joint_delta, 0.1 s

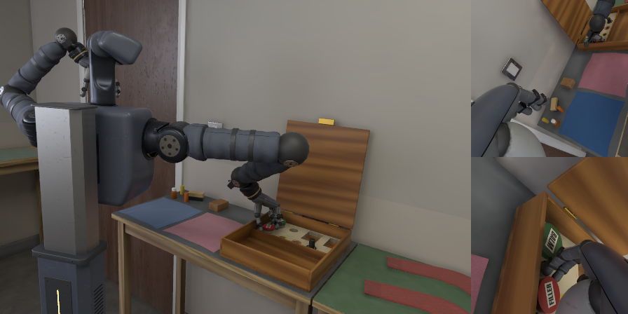R joints 4 94 -40 131 30 -81 96, 330 -483 43, -22 -22 -95, 72 -69 -1, 49, tips 15 15 124, 24 78 126, 6 79 126, -10 41 66, -22 40 59. L joints 110 60 -46 119 -52 95 -162, 300 181 483, -1 -4 -100, -47 88 -3, 96, tips 15 12 123, 21 -106 124, 4 -106 125, -13 -107 122, -28 -104 102. Torso joints 699. Base. Camera -856 -607 564, 95 21 -22, 23 -97 6

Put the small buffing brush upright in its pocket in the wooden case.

R506514504509515500499500t500500500i500499500m500500500r500500500l500500500 L500501500500500500500500
